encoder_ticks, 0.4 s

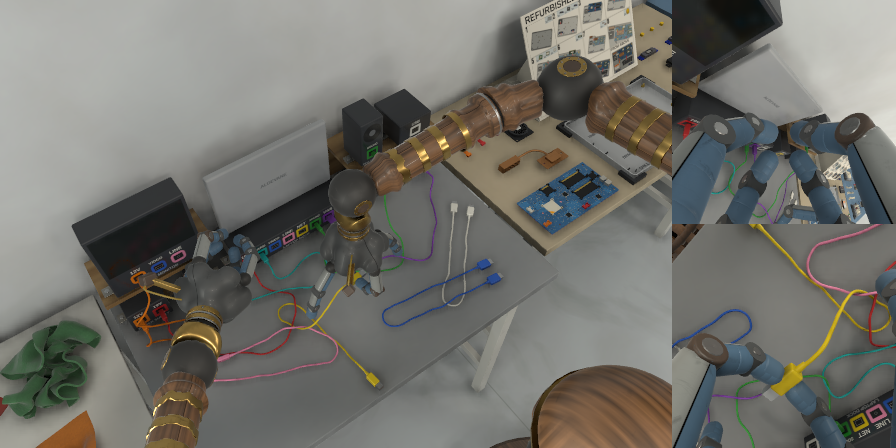R joints 4 89 -101 87 -91 79 -101, 620 170 148, 0 0 -100, 100 8 0, 9, tips 0 -14 162, 116 0 177, 0 15 162, -116 0 177. L joints 82 95 -115 112 51 13 -130, 746 373 299, 78 -58 -25, 38 11 92, 25, tips 0 22 179, 22 0 179, 0 -22 179, -22 0 179. Torso joints 352. Base. Camera 87 520 1184, 52 -31 -80, -56 -83 -5
2093,3057,902,3043,1011,2948,899,9,0,-14,162,116,0,177,0,15,162,-116,0,177,2986,3127,742,3319,2623,2192,571,25,0,22,179,22,0,179,0,-22,179,-22,0,179,352,0,0,2048

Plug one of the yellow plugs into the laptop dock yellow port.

2141,3075,892,3116,929,2892,695,0,0,-4,154,116,0,176,0,-1,150,-116,0,177,2994,3062,723,3336,2666,2174,533,25,0,22,178,22,0,178,0,-23,179,-22,0,179,352,0,0,2048
